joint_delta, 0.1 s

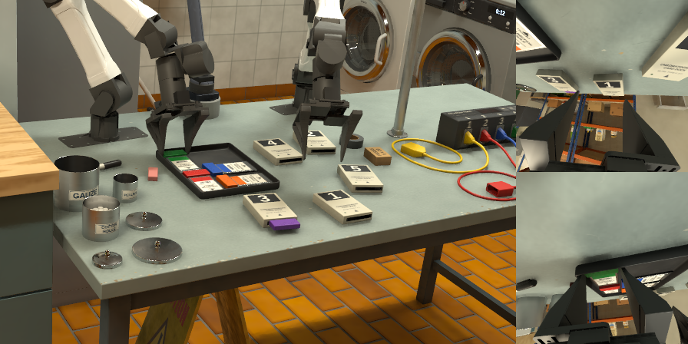R joints 37 -32 153 36 112 41, 229 -219 18, 51 -8 -86, 15 99 -1, 59. L joints 38 37 72 31 94 4, 503 -34 81, 56 -34 -76, 53 85 1, 75. Camera 1700 -1182 714, -71 59 -38, 60 80 10

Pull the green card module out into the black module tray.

R500500500500500500501 L498482524502483478500
